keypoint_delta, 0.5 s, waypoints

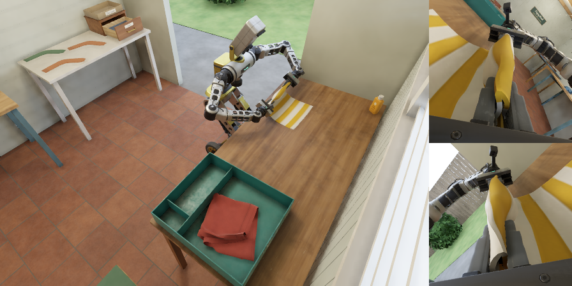R 334 1081 1340, 59 8 80, 65 53 -54, 13. L 459 1081 1505, -61 8 -79, -70 -53 48, 12. Base. Camera 1180, -4 74 67, 100 5 0

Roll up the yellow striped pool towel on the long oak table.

R502488497511484491494490506 L503488499511483492493489504 B500500500
